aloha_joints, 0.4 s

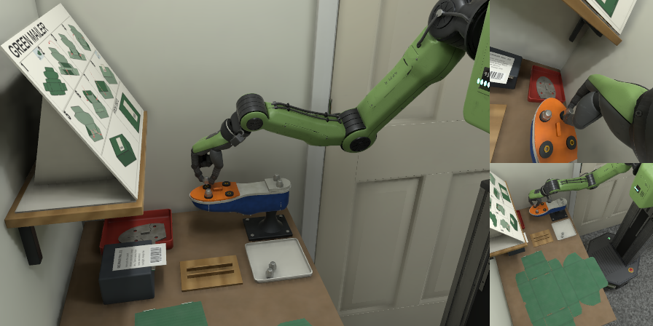R joints 19 25 93 -80 38, 569 -379 947, 5 -4 -100, 78 -63 6, 5, tips 17 33 124, 16 60 125, 6 45 62, -10 43 56. Torso joints 794. Base. Camera 776 566 1494, -28 -84 -46, -95 31 0
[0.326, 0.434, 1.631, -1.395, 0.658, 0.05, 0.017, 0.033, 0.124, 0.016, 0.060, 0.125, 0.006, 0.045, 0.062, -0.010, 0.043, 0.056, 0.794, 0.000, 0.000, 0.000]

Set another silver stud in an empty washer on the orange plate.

[0.319, 0.429, 1.616, -1.370, 0.653, 0.00, 0.018, 0.044, 0.121, 0.018, 0.050, 0.122, 0.006, 0.045, 0.063, -0.010, 0.043, 0.056, 0.794, 0.000, 0.000, 0.000]
